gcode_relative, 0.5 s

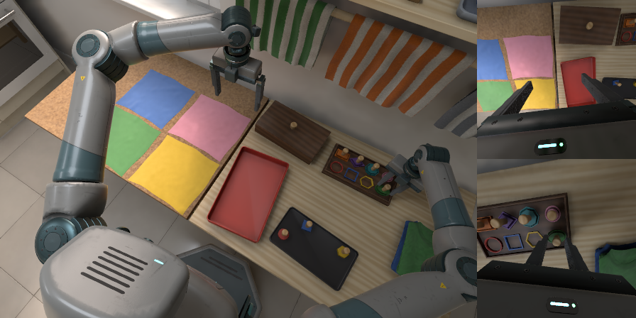R 705 -482 815, 0 0 -100, -36 -93 0, 44. L 634 117 1095, 0 0 -100, 0 -100 0, 128. Base. Camera 151 -128 1779, 39 19 -90, 44 -90 -1

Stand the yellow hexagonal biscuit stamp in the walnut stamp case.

T1 G91 G1 X-72.3 Y18.4 Z34.7 A0.1 B0.0 C0.7 S43.7
T2 G91 G1 X-0.4 Y0.0 Z0.2
